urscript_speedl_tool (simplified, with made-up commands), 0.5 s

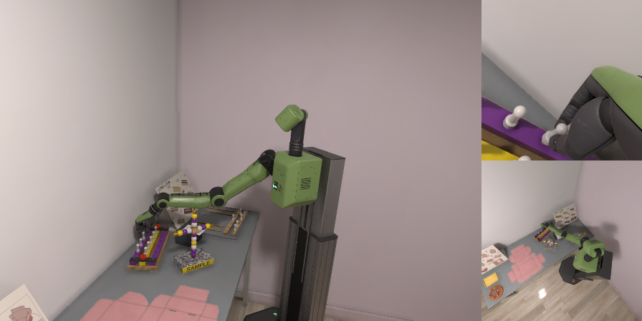R -468 814 1394, 0 100 5, -100 0 4, 0, tips 15 36 124, 16 57 125, 7 44 66, -10 42 58. Base. Camera 895, 2 26 96, 100 -6 0

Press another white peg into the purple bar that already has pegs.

speedl(in_tool([0.001, 0.000, 0.048, 0.01, 0.00, -0.04]), a=5)
rq_move(255)
set_thumb([-0.001, 0.006, -0.002])
set_index([0.000, -0.006, -0.001])
set_middle([0.000, 0.000, 0.000])
set_ring([0.000, 0.000, 0.000])
set_base([0.000, 0.000, 0.000])
